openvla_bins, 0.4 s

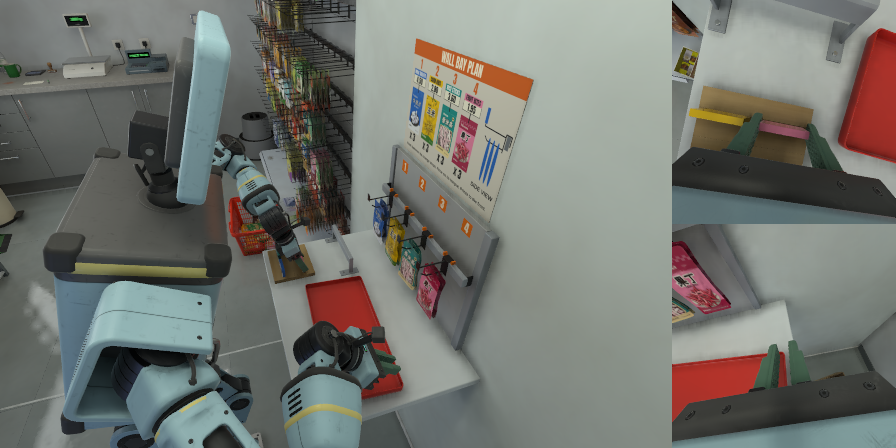R 120 303 772, 73 38 56, 30 56 -77, 14. L -116 129 1232, 37 68 64, 29 57 -77, 59. Base. Camera 1674, 0 -80 -59

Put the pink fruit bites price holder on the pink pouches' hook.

128 128 128 128 128 128 33 133 93 92 128 128 128 115 128 128 128
